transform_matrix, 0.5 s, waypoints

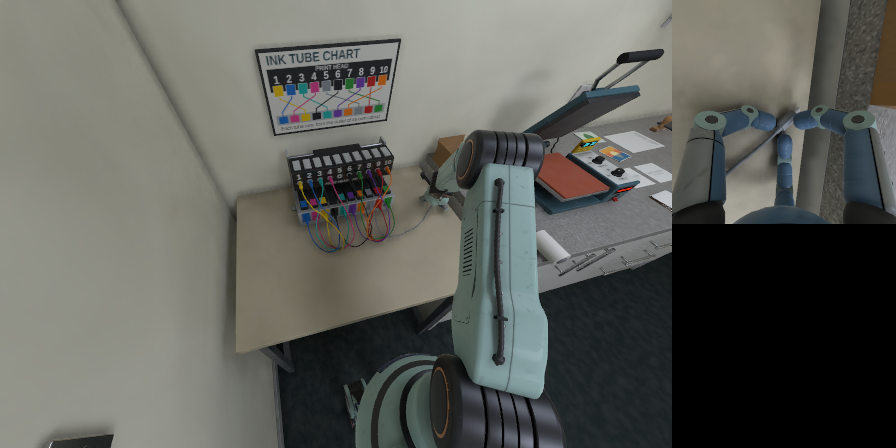R 607 -387 859, 43 -44 -79, -35 -89 30, 23, tips 0 -19 132, 17 10 133, -16 10 132. Base. Head -14 52. Camera 42 192 1557, 60 -15 -78, -25 -97 0
matrix: 0.830 -0.354 0.432 0.607 -0.150 -0.886 -0.439 -0.387 0.538 0.299 -0.788 0.859; gripper: 0.023; thumb: 0.000 -0.019 0.132; index: 0.017 0.010 0.133; middle: -0.016 0.010 0.132
base: 0.000 0.000 0.000
head: -0.251 0.899

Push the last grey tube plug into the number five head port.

matrix: 0.831 -0.355 0.428 0.607 -0.148 -0.883 -0.445 -0.388 0.536 0.306 -0.787 0.855; gripper: 0.013; thumb: 0.000 -0.014 0.132; index: 0.012 0.007 0.133; middle: -0.013 0.007 0.133
base: 0.001 -0.001 0.000
